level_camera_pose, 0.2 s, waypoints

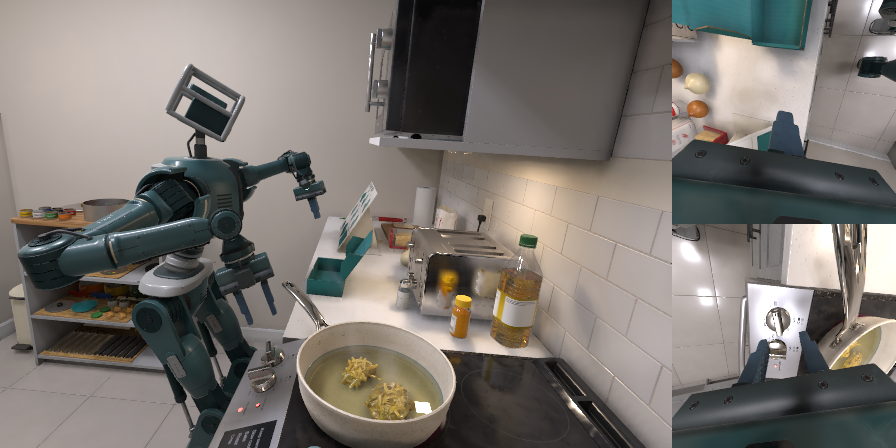R -139 376 680, 36 93 -3, 90 -34 27, 42. L -54 286 1282, 33 94 -2, -92 33 23, 0. Base. Camera 470, 1 24 97, 100 -6 0
R465594420536593497590466527042 L486571570533594498408533523000 B500500500

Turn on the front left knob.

R465602418537593497591464519042 L486571572532595498406532513000
